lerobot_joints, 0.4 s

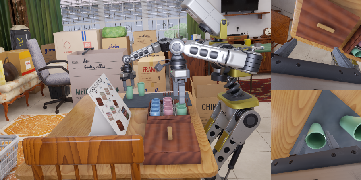R joints 98 49 -121 57 -71 72 -121, 534 -435 844, 0 0 -100, -82 -57 0, 52. L joints 123 82 -107 97 -84 105 -166, 377 460 1012, 0 0 -100, -3 -100 0, 110. Torso joints 361. Base. Camera 642 1634 1354, -7 -97 -25, -99 9 -6
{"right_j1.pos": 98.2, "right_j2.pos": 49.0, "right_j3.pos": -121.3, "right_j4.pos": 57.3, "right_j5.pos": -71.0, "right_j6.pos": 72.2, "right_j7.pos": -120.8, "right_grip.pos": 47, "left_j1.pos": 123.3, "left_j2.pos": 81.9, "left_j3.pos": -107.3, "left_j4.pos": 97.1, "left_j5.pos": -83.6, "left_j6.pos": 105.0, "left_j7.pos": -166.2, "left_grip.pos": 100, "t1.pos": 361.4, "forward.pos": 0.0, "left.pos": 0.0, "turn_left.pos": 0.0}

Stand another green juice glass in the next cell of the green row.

{"right_j1.pos": 100.3, "right_j2.pos": 49.5, "right_j3.pos": -121.1, "right_j4.pos": 58.3, "right_j5.pos": -71.4, "right_j6.pos": 74.2, "right_j7.pos": -120.3, "right_grip.pos": 40, "left_j1.pos": 123.3, "left_j2.pos": 82.0, "left_j3.pos": -107.3, "left_j4.pos": 97.2, "left_j5.pos": -83.6, "left_j6.pos": 105.0, "left_j7.pos": -166.2, "left_grip.pos": 100, "t1.pos": 361.5, "forward.pos": -0.2, "left.pos": 0.0, "turn_left.pos": 0.0}
